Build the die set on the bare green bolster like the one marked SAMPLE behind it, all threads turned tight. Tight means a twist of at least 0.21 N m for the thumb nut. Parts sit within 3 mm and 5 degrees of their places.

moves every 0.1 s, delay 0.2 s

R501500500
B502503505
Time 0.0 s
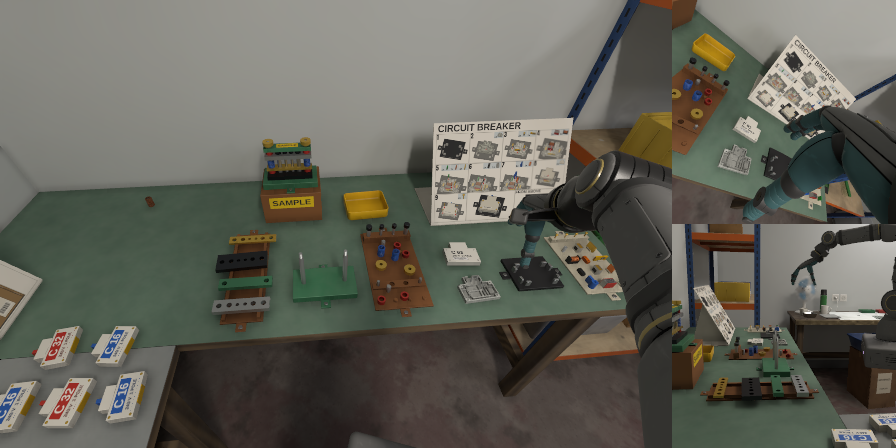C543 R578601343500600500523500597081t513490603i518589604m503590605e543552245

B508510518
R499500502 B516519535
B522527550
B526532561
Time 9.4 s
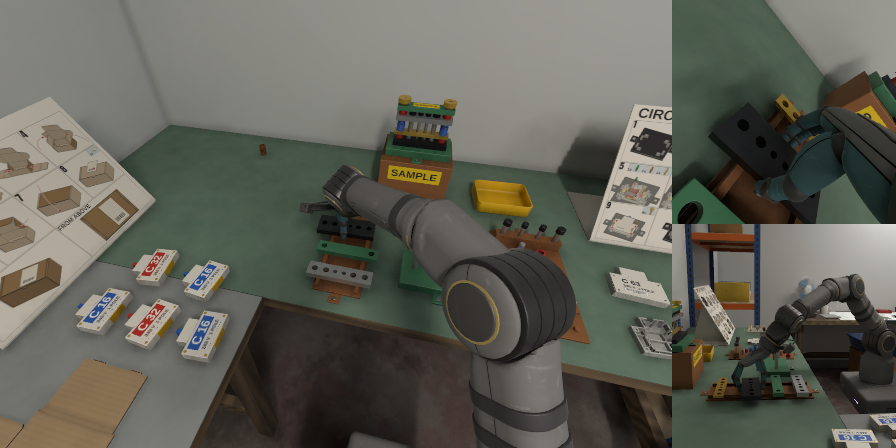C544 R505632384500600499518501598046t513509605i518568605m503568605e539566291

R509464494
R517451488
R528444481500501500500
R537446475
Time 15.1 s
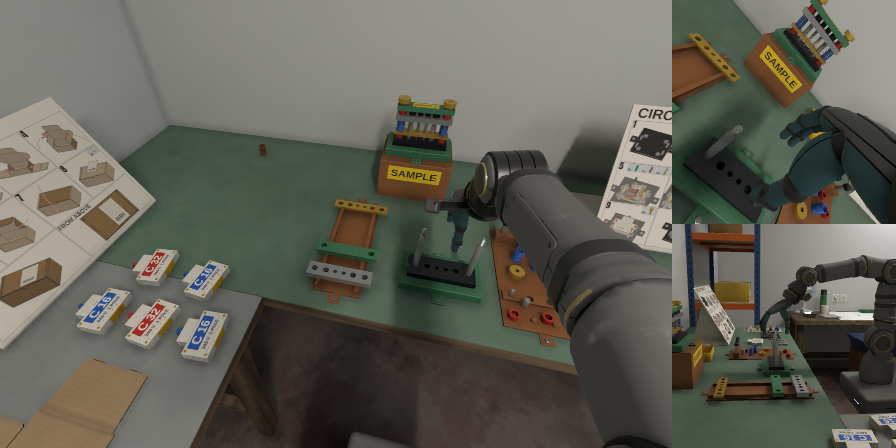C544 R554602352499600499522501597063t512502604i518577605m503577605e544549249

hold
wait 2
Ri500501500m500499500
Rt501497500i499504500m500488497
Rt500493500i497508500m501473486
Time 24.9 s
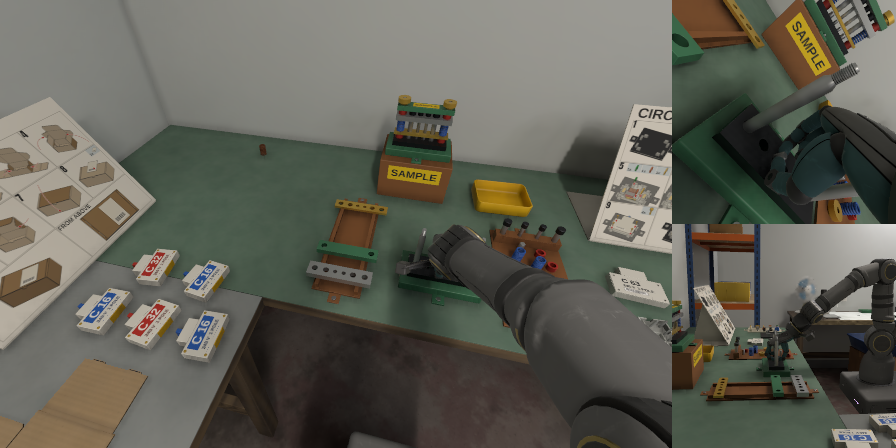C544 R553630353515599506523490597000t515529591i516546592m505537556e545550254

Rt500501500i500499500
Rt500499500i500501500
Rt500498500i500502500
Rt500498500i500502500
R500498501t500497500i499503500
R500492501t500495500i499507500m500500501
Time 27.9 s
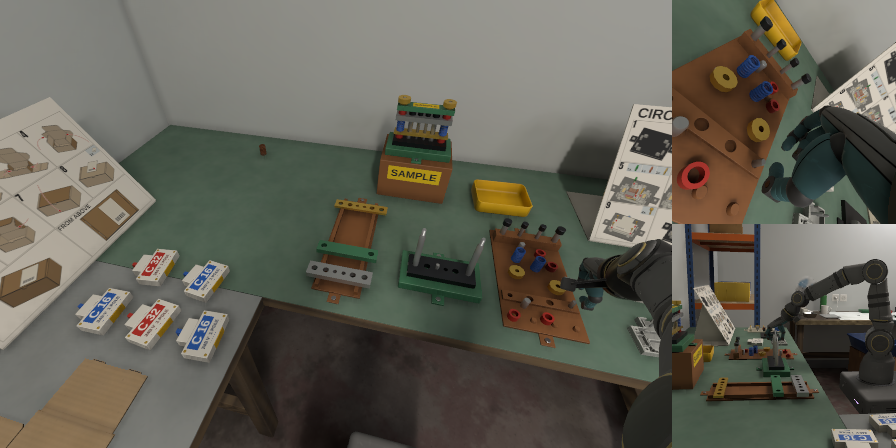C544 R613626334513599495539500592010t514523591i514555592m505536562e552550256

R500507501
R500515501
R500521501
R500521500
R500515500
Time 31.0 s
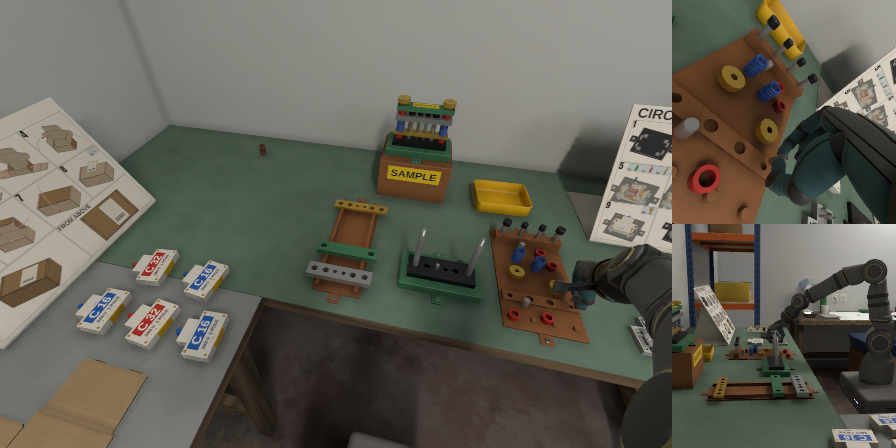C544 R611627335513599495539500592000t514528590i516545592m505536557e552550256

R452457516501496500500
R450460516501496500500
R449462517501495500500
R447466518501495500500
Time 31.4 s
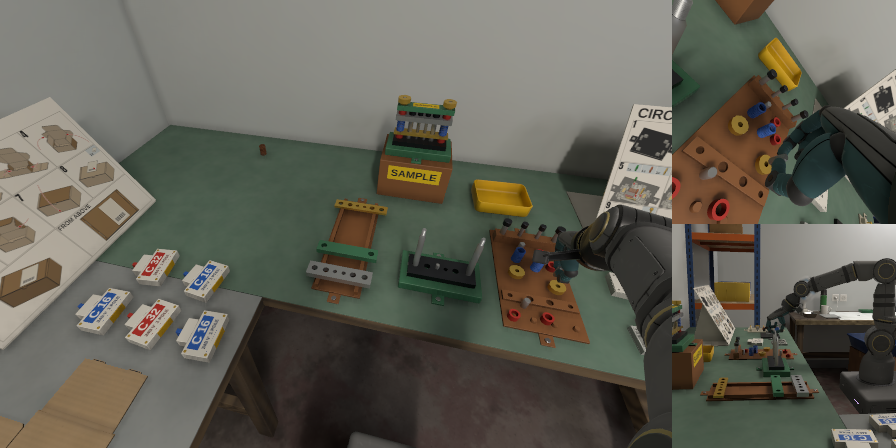C544 R597613339513599496535499594000t514528590i516545592m505536557e547549249

R445469518502495500500
R443476519502495500500
R442486519502495500500
R448504517501495500500
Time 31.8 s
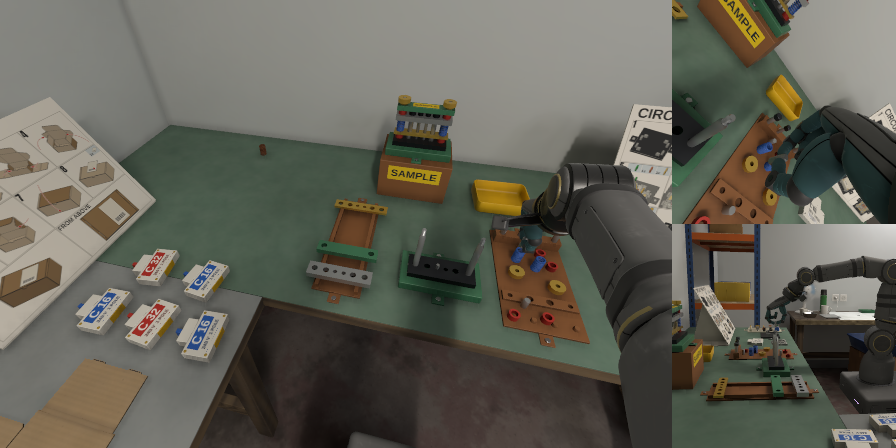C544 R579601345514599499530497595000t514528590i516545592m505536557e544550246

R458520514501496500500
R473534509
R485541505
R494542503500499500500
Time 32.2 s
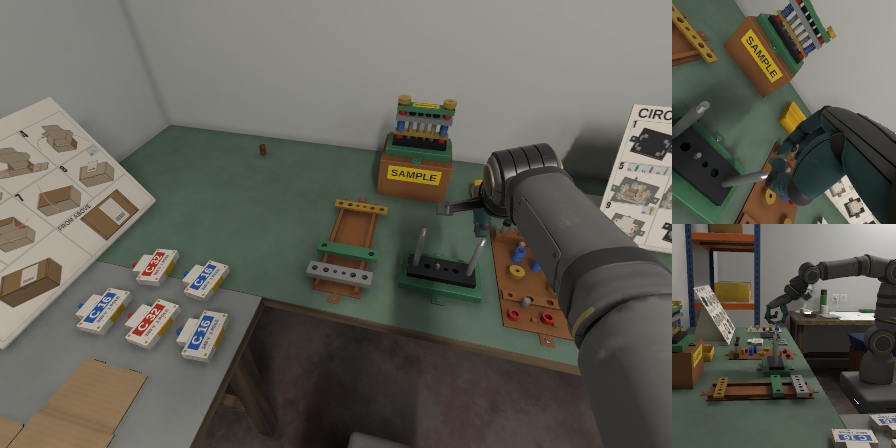C544 R561600351515599501525495597000t514528590i516545592m505536557e543549247

R498539501
R500537500
R501535500
R501530500
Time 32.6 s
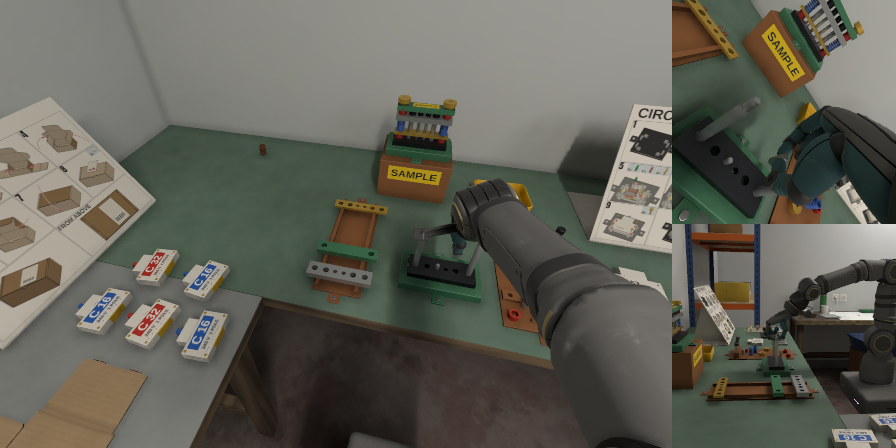C544 R557613352515599501523495597000t514529590i516545592m505536557e543549250

R501524500
R500515500
hold
hold
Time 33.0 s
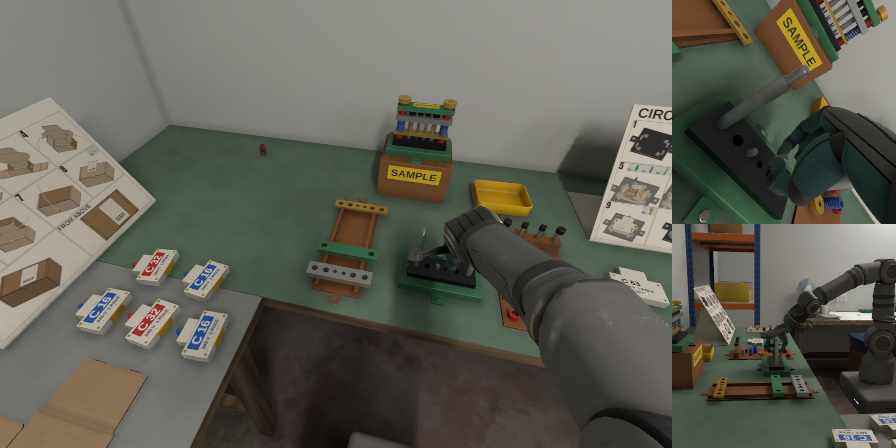C544 R557624352515599502523495597000t514529590i516545592m505536557e544549253

R501500501
hold
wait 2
R501501500501500500500
R500503500502500499500
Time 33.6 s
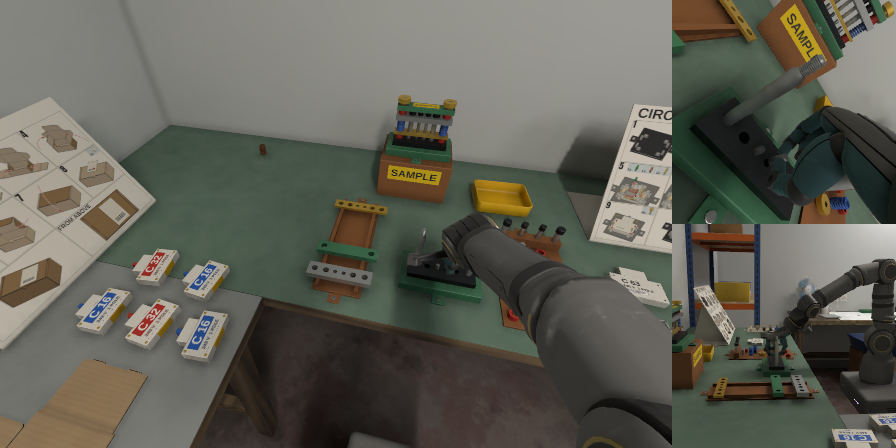C544 R557626352515599502523495597000t514529590i516545592m505536557e545550254

R500505499502500499500
R500506500502500499500
hold
hold
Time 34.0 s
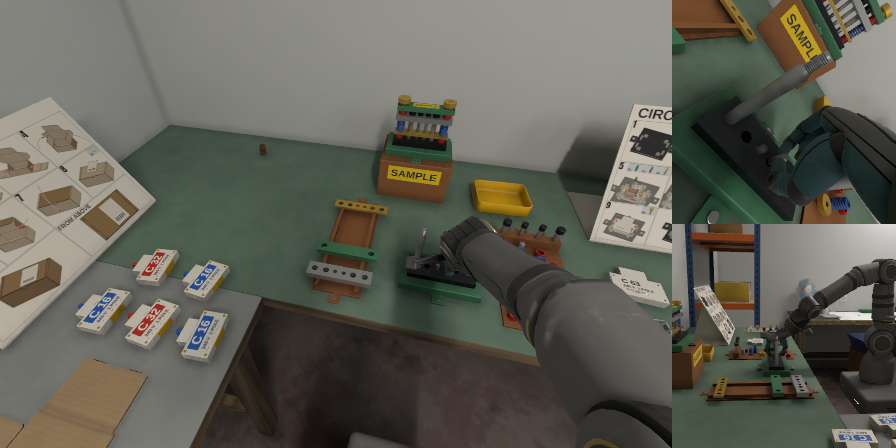C544 R557627352516599503523493597000t514529590i516545592m505536557e545550254

hold
hold
R501503500
R501505500
R501505500
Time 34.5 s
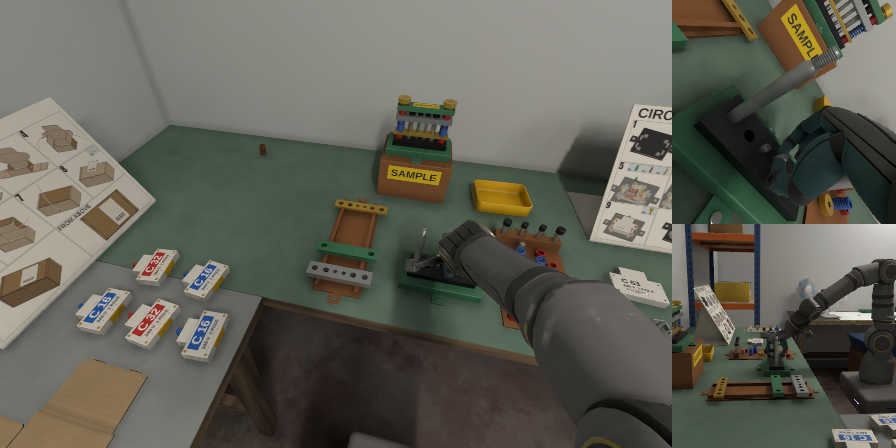C544 R557628352516599504523492597000t514529590i516545592m505536557e545550254

hold
R500501500
hold
hold
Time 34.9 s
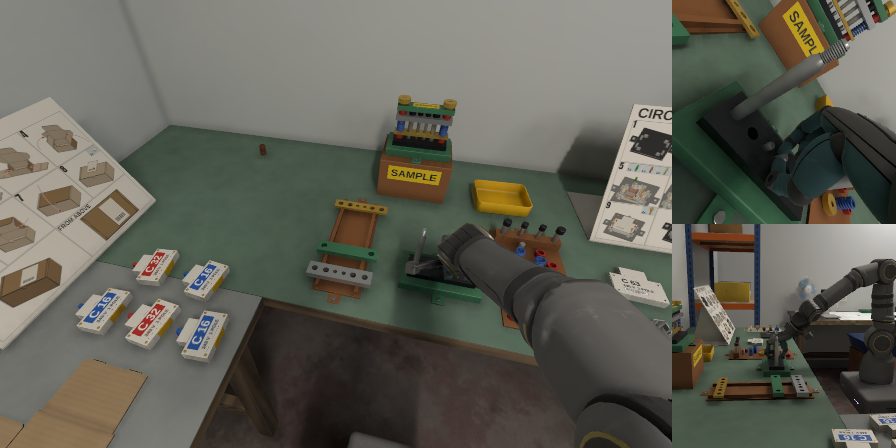C544 R557630352516599504523492597000t514529590i516545592m505536557e545550254

hold
Rt500501499i500498499
Rt501500500i500499500
Rt500499500i500501500
Rt500498500i500502500
Rt500498500i500503500
R501498500t500497500i500503500
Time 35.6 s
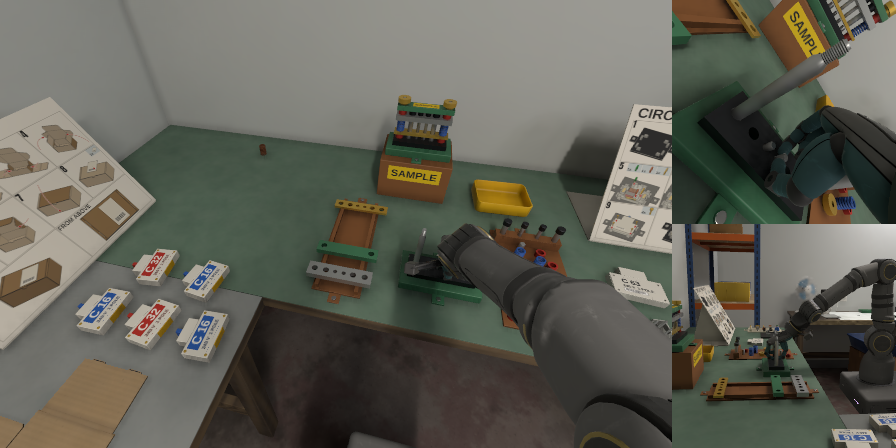C544 R557630352516599504523492597001t515528591i516545593m505536557e545550254

R501492500t499492500i498510499m500500502
R501483500t500494501m500500504
R501469501t500497500i499507499m500500504
R501457501m500500503
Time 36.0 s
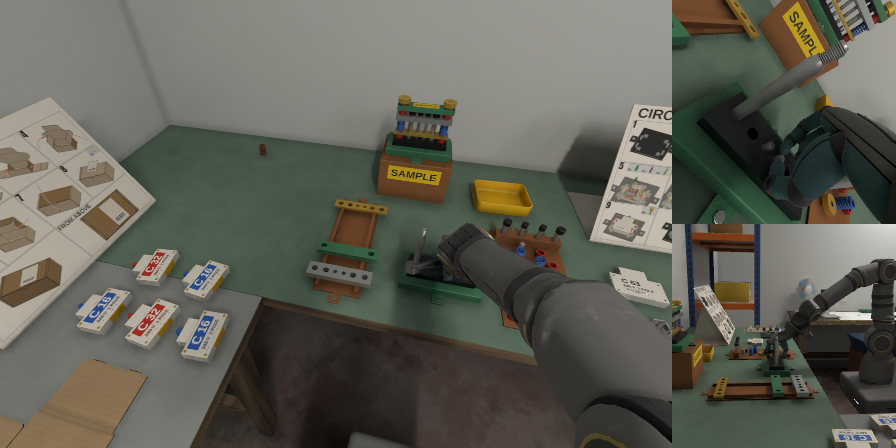C544 R557629352516599504523492597007t514524591i515550592m505536557e545550254

R502447499m500500502
R505443497500500501500t500501500
R515449492499500503500
R526460487499499505500
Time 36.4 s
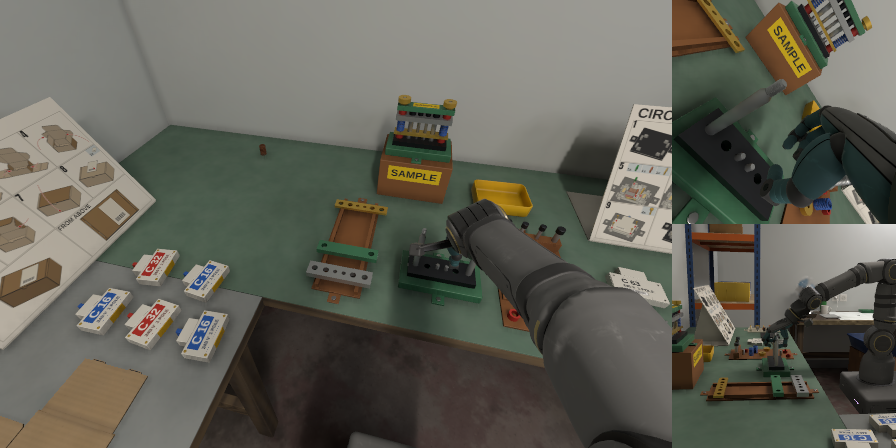C544 R557616352516599504523492597013t514521591i514557591m505536561e543549249

R540478481499499507500
R550495477499499508500
R554511474498500508500
R553523474498500508500
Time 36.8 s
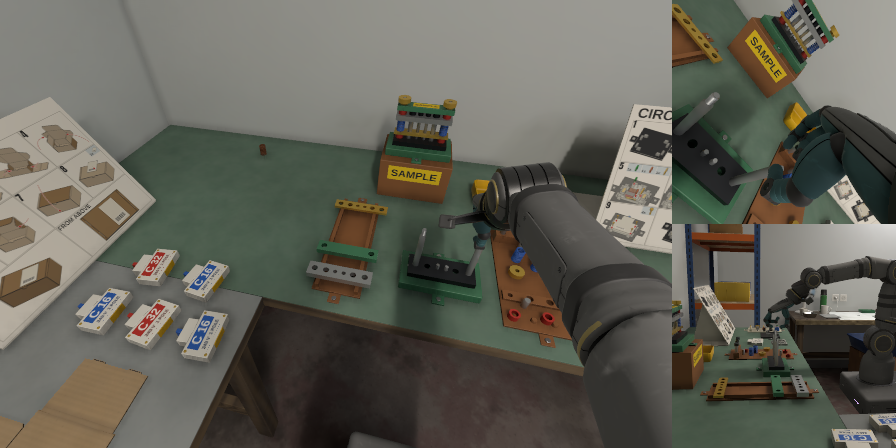C544 R564602348511599504523494597013t514522591i514557591m505536562e543550244

R550533476498500507500
R545539479499500506500
R534544484499500505500
R523545489
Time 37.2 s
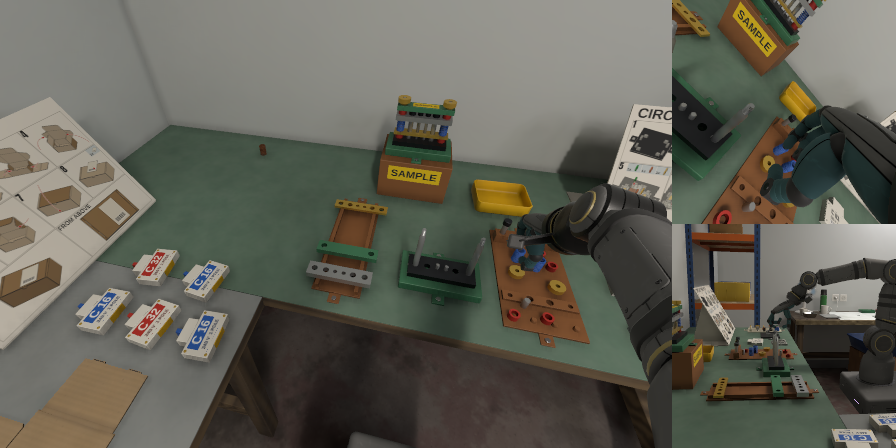C544 R582607340501600502523498597013t514522591i514557591m505536562e545550243

R512538495
R505528498
R502516499
hold
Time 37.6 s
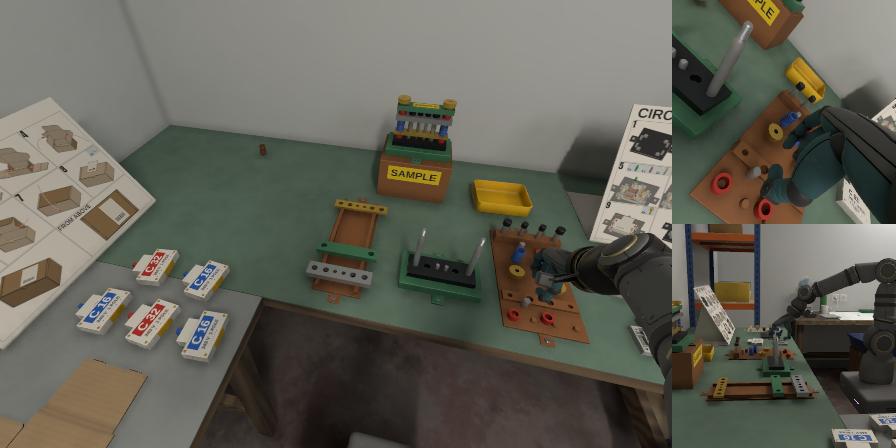C544 R591622335497600501523500597013t514522591i514557591m505536562e548549247

hold
hold
R500500501
hold
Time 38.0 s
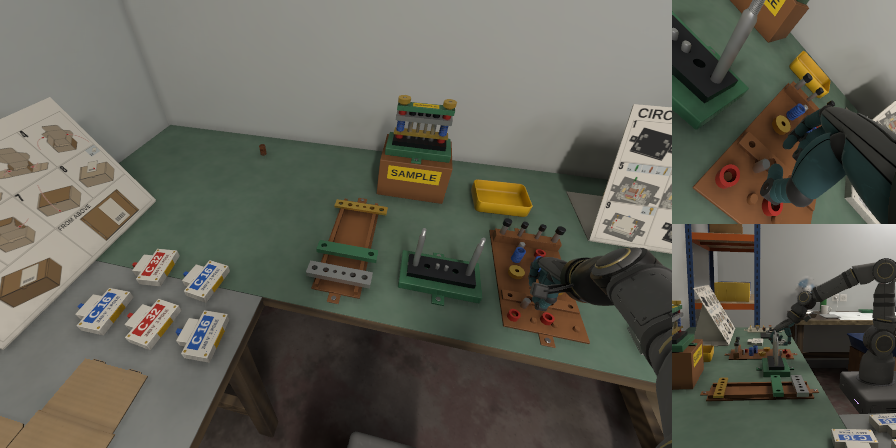C544 R591626335497600501523500597013t514522591i514557591m505536562e549549249

hold
hold
R500500501
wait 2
R500508501
R500516501
R500522500
R501522500
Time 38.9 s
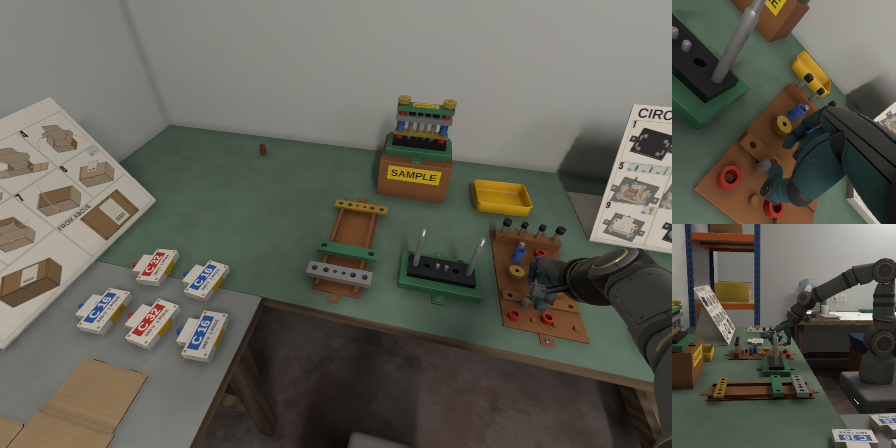C544 R591627336497600501523500597013t514522591i514557591m505536562e549549249

R501515500
hold
R500502500500500501500
hold
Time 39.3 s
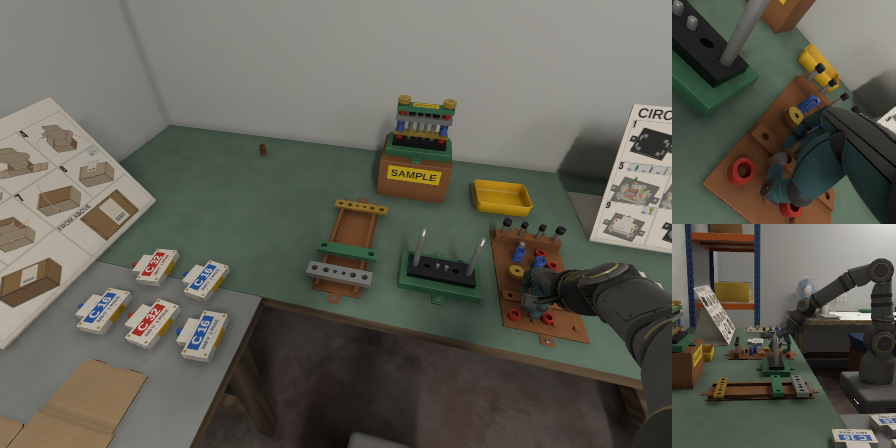C544 R591634335497600501523500597013t514522591i514557591m505536562e550550252

hold
hold
Rt500505500i500495500
hold
hold
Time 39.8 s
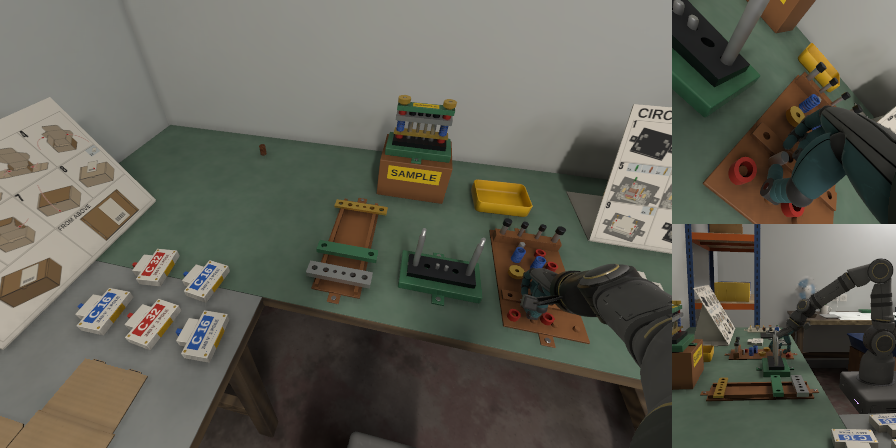C544 R591634335496600501523500597013t514522591i514557591m505536562e551550253

Ri500495500
Ri500495500
Ri501495500
Rt500497500i501495500
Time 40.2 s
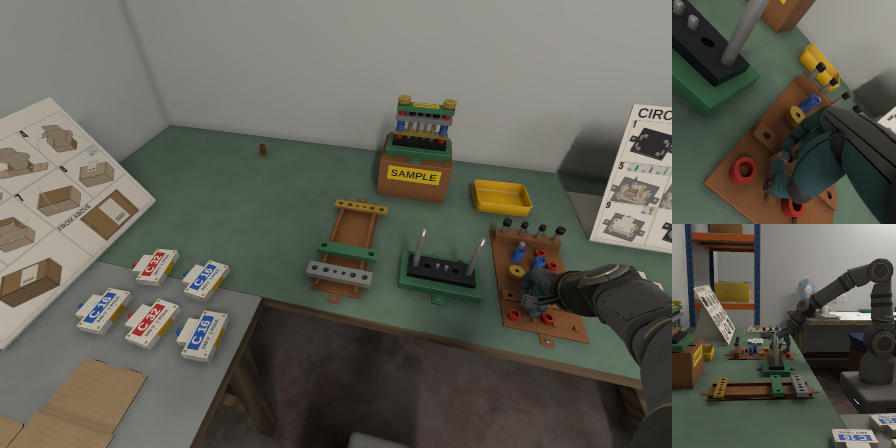C544 R591634335496600501523500597005t514526591i515551592m505536562e551550253

Rt500499499i500499499
Rt500503498i500498498m500500499
Rt501505498m500500497
hold
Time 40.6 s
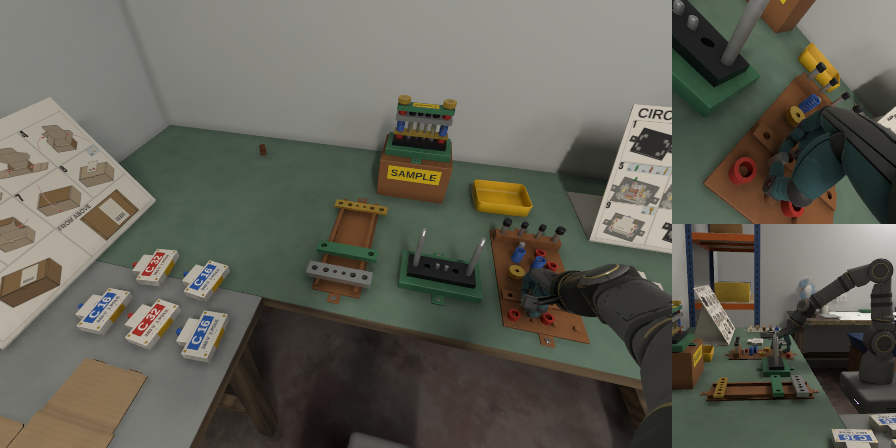C544 R591634335496600501523500597005t514524591i516547592m505536562e551550253

Ri501498499m500500497
Ri500497499m500500497
hold
Rt500503499i500497499m500500498
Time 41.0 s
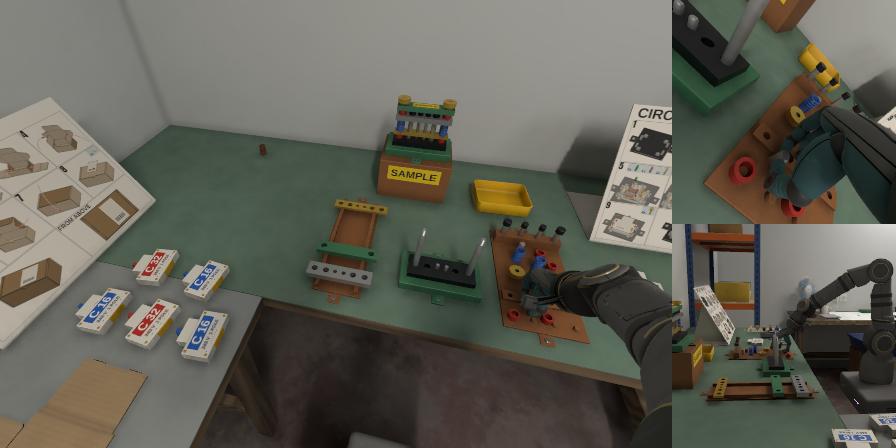C544 R591634335496600501523500597003t515527590i516548591m505536559e551550253

hold
R501499500
R500493501m500501499
R500484501
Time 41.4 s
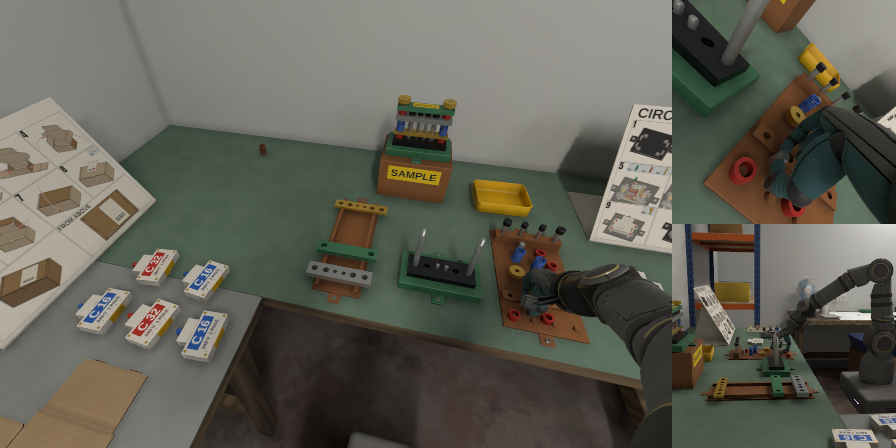C544 R591634335496600501523500597003t515527590i515547591m506536556e551550253

R497469502
R493456504
R486448507
R479445510
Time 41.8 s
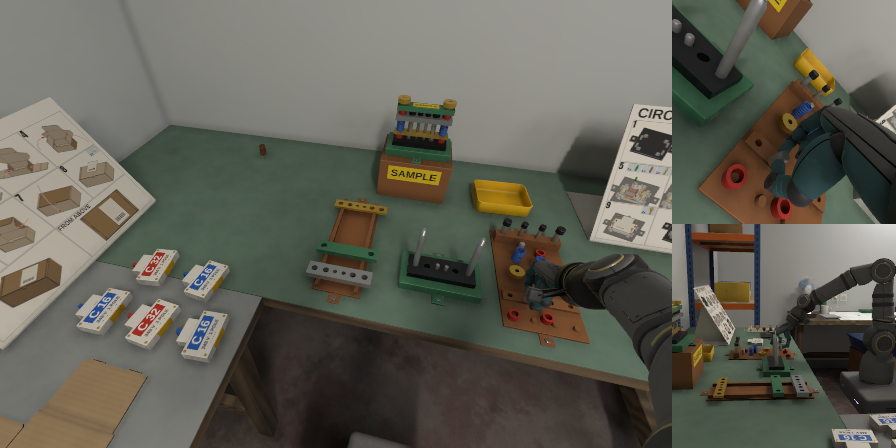C544 R590628336496600501523500597003t515527590i515547591m506537555e550549250

R471447513501500500500
R464451516
R456459519502500500500
R450468522
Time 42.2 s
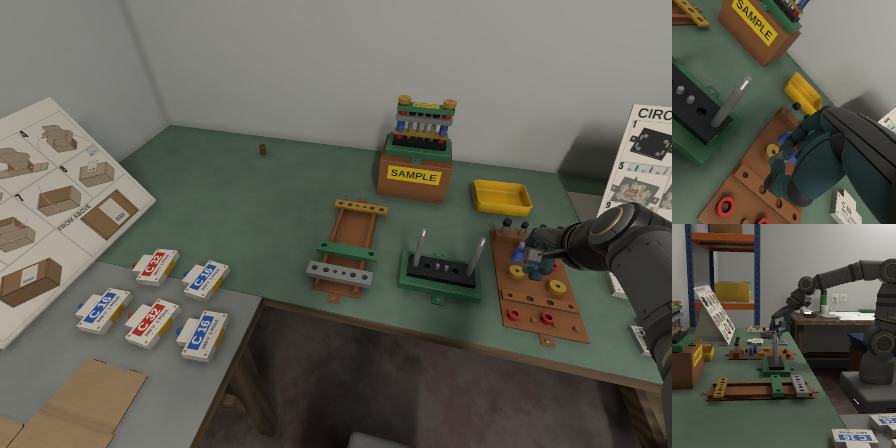C544 R583609339496600502523499597003t515527590i515547591m506537555e547550244

R446481524502500500500
R444495526
R447512525502500500500
R452528522
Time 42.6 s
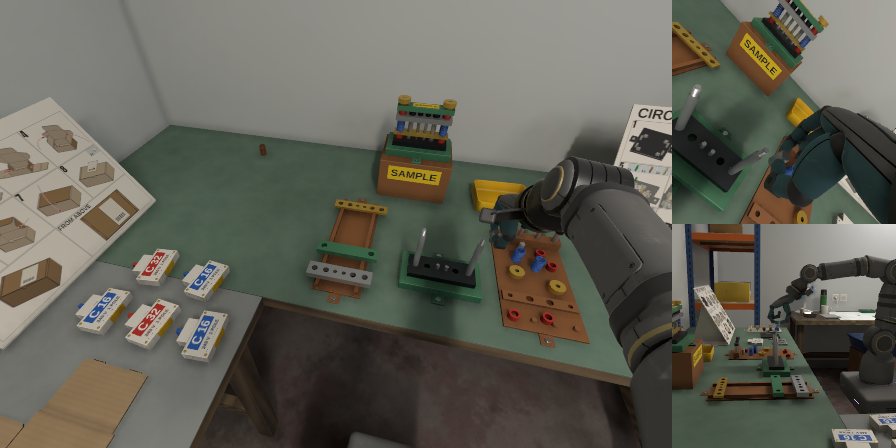C544 R566599347497600503523497597003t515527590i515547591m506537555e545550243

R463542516502500500500
R474550511
R485550506
R493544503
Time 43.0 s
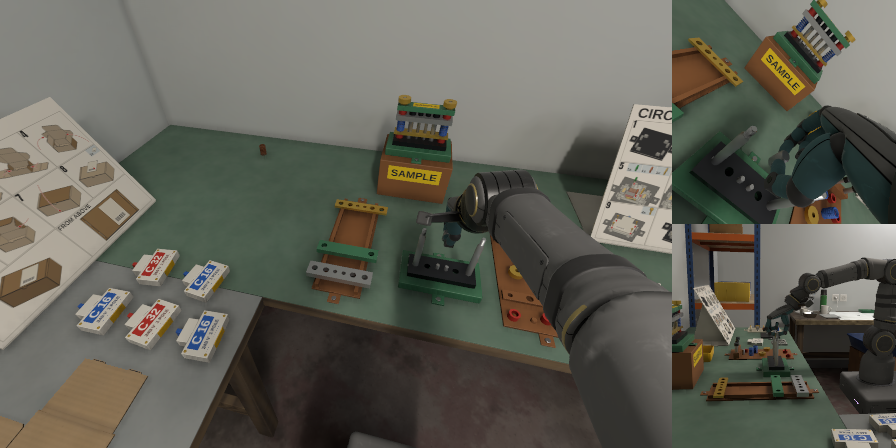C544 R550609353498600505523496597003t515527590i515547591m506537555e544549247

R498534501
R501526501
R501515500
hold
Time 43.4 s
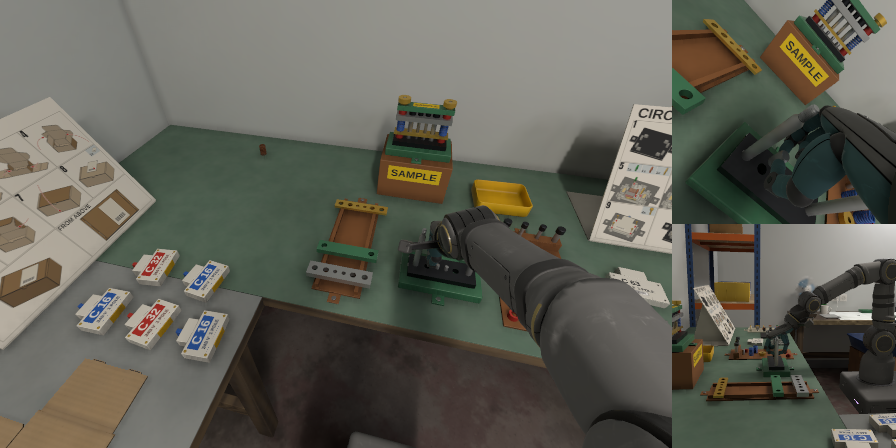C544 R547624354497600506523495597003t515527590i515547591m506537555e545549252

hold
hold
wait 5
R501500500501500499500
R501501500502500499500
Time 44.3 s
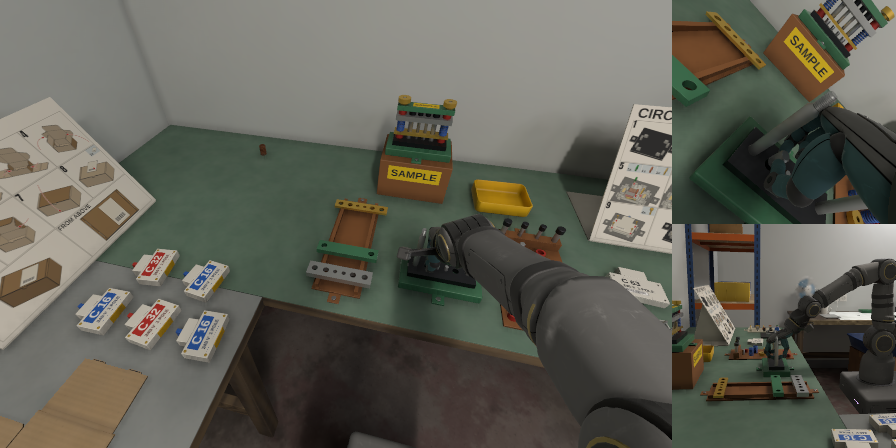C544 R547626354497600506523495597003t515527590i515547591m506537555e545550254

R501502500502500498500
R501502500502500498500
R501504500502500498500
R501505499
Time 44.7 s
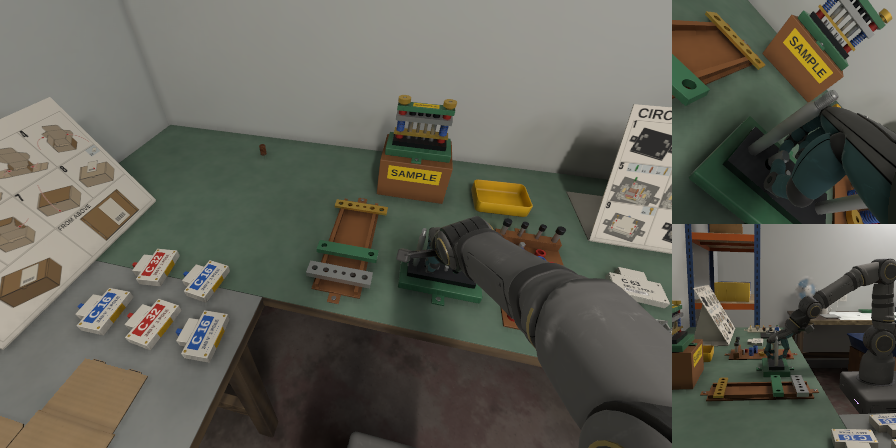C544 R548627354498600507523493597003t515527590i515547591m506537555e545549253

R500504500
hold
hold
R501500500
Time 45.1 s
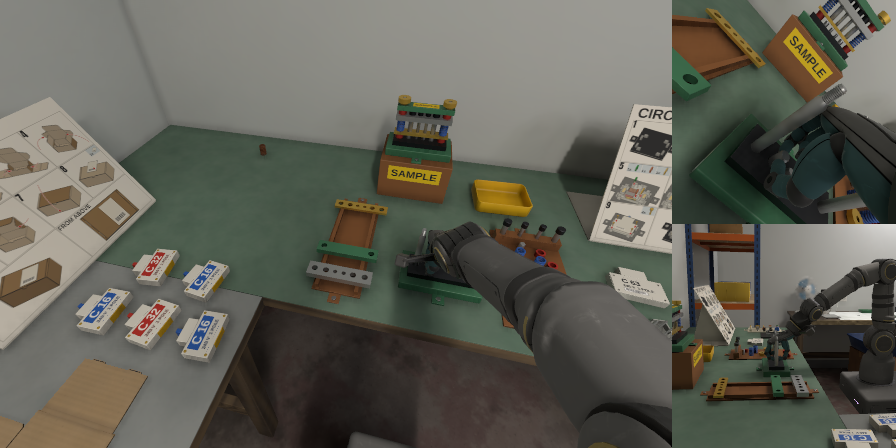C544 R548628354500600509523491597003t515527590i515547591m506537555e545549253

hold
hold
R501502500
R501504500
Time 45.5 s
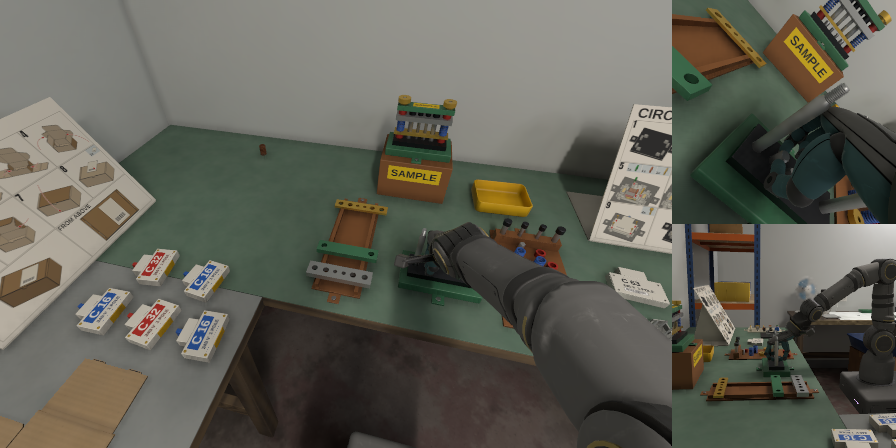C544 R548628354500600509523491597003t515527590i515547591m506537555e545550254

R501504500
hold
hold
hold
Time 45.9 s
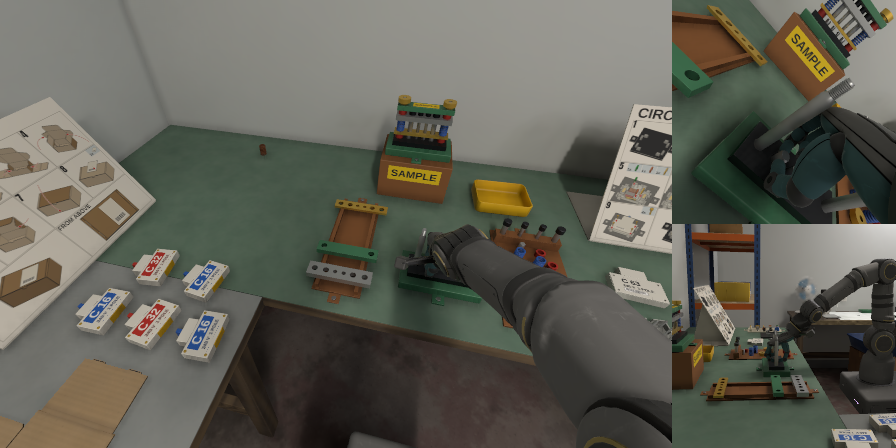C544 R548629354500600509523491597003t515527590i515547591m506537555e545550254

Rt500502500
Rt500501500i500499500
Rt500499500i500501500
Ri500502500
Rt500498500i500502500
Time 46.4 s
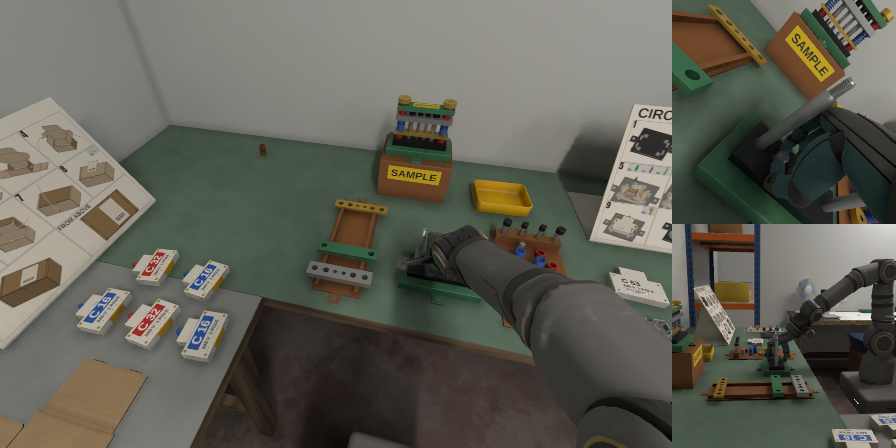C544 R548629354500600509523491597004t515526591i515548592m506537555e545550254

Rt500497500i500503500
R501494501t500494500i499507500m500500501
R501487501t500497500m500499504
R500475500t500499500m500500505
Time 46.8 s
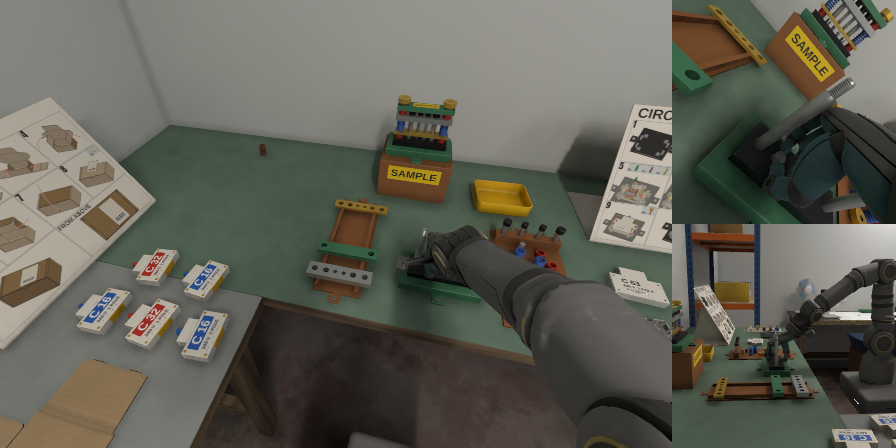C544 R548629354500600509523491597008t514524590i515551592m506537555e545550254

R500464500m500500505
R500454500
R500449500m500500502
R500450500
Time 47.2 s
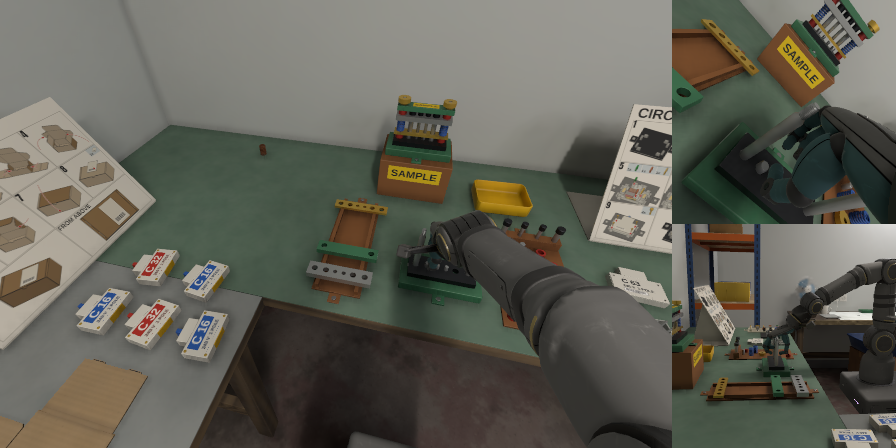C544 R548620354500600509523491597012t514522590i514556592m506537561e544549251

R501455500
R501465500
R501475500
R501486500
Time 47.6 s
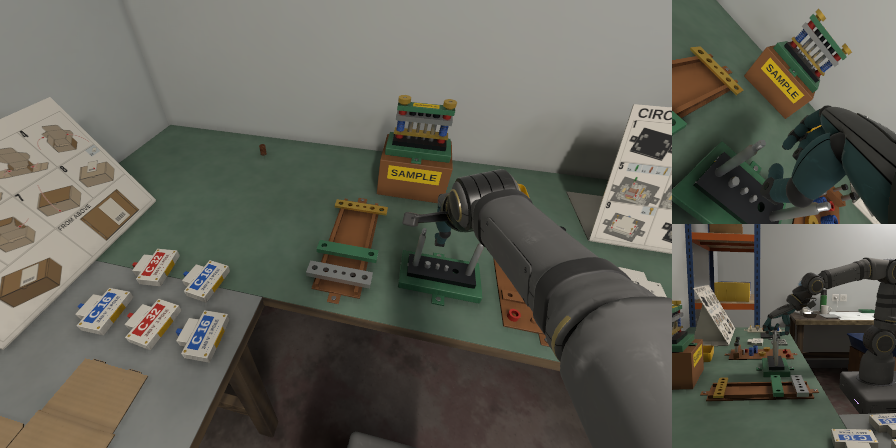C544 R548604354500600509523491597012t514522590i514556592m506537562e544549247

hold
hold
hold
hold
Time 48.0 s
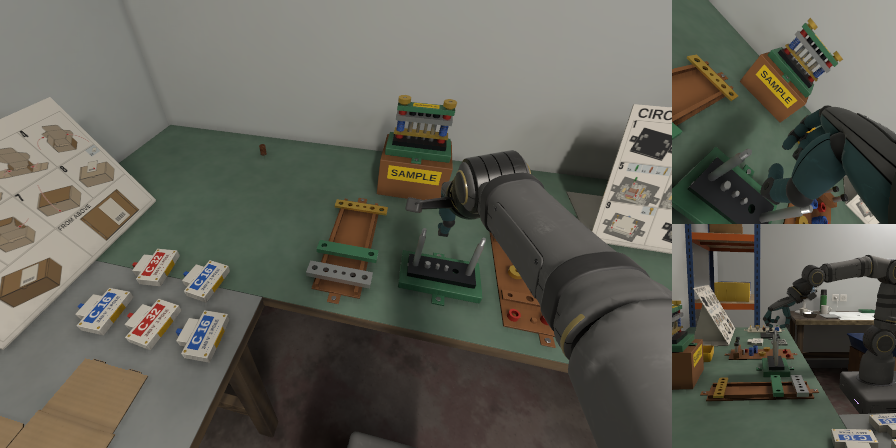C544 R548599354500600509523491597012t514522590i514556592m506537562e544550246

Rt500500501i500502502
Rt500495507i498508508
Rt500483513i498520513
Rt501475513i499526511
Rt500473506i500522504
Rt498482500i501512499
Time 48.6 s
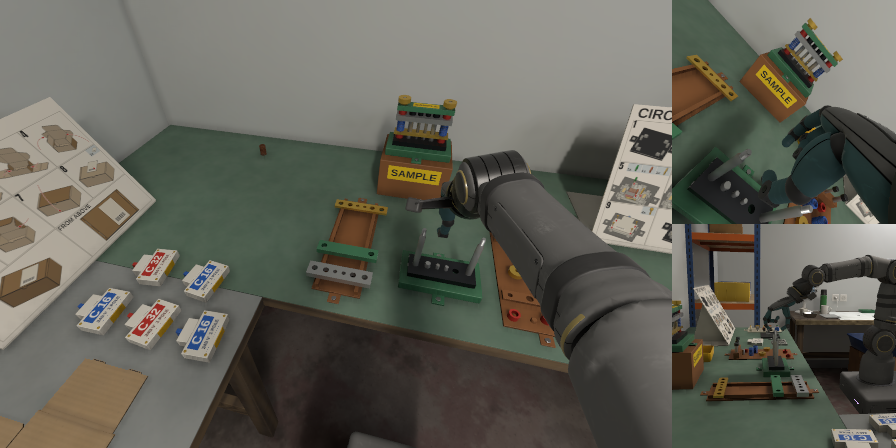C544 R548599354500600509523491597029t515513600i512571603m506537562e544550246

Ri501505498
hold
hold
Ri500503499
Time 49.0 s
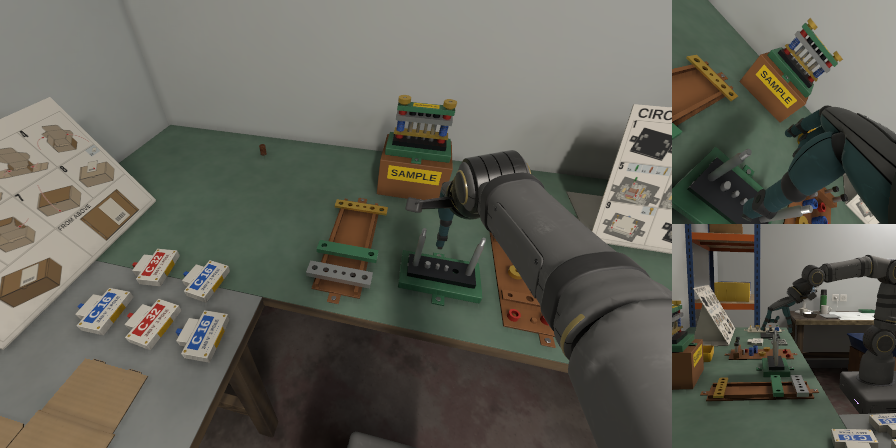C544 R548599354500600509523491597059t513490603i513586605m506537562e544550246

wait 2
R503494502500498499500t500509502i499495501
R507488503500495499500t500515502i499489501
R514487505500490498500t500516501i500488500
R521490506500485497500t500512500
R527496508500481497500t500510500i500493499
